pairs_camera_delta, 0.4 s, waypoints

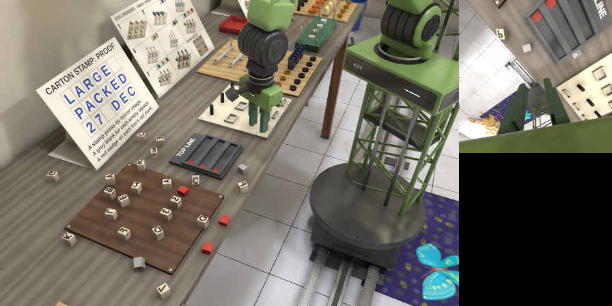R 77 -67 1125, 0 76 65, -65 -49 58, 30. Base. Camera 1611, 0 -77 -64

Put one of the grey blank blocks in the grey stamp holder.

position x=-37 y=+92 z=+22 rotation rx=-0.2 ry=-1.3 rz=-1.2 | base forward=+0 left=+0 turn_left=+0.0
